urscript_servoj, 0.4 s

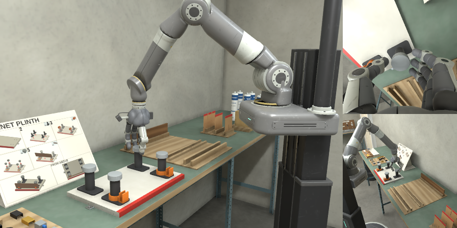R joints -8 46 -30 105 24 42 14, 580 -154 113, 2 -3 -100, 38 -92 4, 58, tips 0 -42 176, 30 39 178, 0 40 178, -30 39 178. Torso joints 918. Base. Camera 512 1193 535, -5 -98 -20, -100 5 1
servoj([-0.1344, 0.8073, -0.5198, 1.8354, 0.4154, 0.7335, 0.2501])
rq_move(157)
set_thumb([0.000, -0.042, 0.176])
set_index([0.030, 0.039, 0.178])
set_middle([0.000, 0.040, 0.178])
set_ring([-0.030, 0.039, 0.178])
set_torso([0.918])
set_base([0.000, 0.000, 0.0000])

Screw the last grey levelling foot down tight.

servoj([0.0937, 0.7433, -0.2510, 1.8405, 0.1613, 0.6598, -0.4818])
set_index([0.030, 0.040, 0.178])
set_base([0.000, 0.000, 0.0003])
